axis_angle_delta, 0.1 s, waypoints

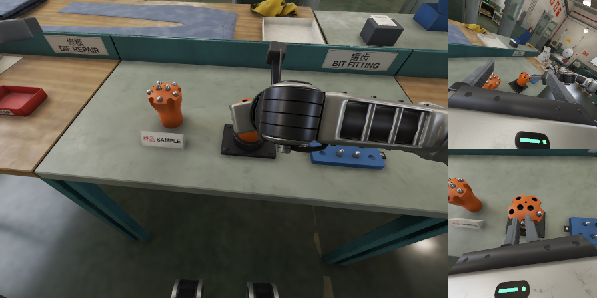R 441 -49 157, 75 7 -66, 19 -97 12, 13. L 411 294 329, 56 -82 -7, -78 -56 27, 110. Base. Camera 115 3 450, 61 2 -79, 4 -100 0

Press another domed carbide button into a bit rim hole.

right position: 0.5 0.0 -0.9; rotation: 0.07 0.47 -0.88 0.4; gripper: 0.6
left position: 0.0 0.0 0.0
base: 0.0 0.0 0.0
